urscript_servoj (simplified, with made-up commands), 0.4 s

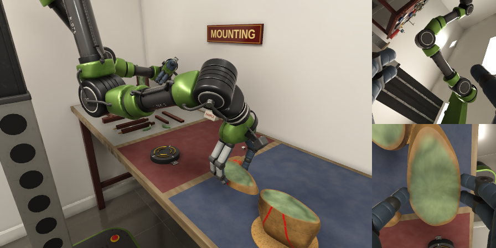R joints 70 3 104 38 -91 122, 287 -583 149, 1 7 -100, -100 8 0, 58, tips 0 -37 145, 12 38 146, -12 37 146. L joints 0 23 53 116 -107 131, 478 18 283, -65 -76 0, 50 -42 76, 91, tips 0 55 145, 12 -54 146, -12 -54 146. Torso joints 789. Base. Camera -94 -930 480, 53 76 -38, 81 -59 -4
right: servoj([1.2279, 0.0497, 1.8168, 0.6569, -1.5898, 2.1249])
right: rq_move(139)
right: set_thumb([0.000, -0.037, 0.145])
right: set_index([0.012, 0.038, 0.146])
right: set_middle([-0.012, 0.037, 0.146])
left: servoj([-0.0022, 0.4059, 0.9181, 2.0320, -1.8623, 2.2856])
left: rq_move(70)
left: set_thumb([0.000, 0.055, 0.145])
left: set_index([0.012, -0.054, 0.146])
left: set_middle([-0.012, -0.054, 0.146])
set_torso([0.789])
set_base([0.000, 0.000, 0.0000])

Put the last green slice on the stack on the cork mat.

right: servoj([1.3014, 0.2228, 1.6297, 0.5901, -1.4886, 2.1332])
right: rq_move(168)
right: set_thumb([0.000, -0.014, 0.140])
right: set_index([0.012, 0.019, 0.142])
right: set_middle([-0.012, 0.018, 0.142])
left: servoj([-0.0015, 0.4060, 0.9174, 2.0325, -1.8637, 2.2854])
left: rq_move(69)
set_base([0.000, 0.000, -0.0002])
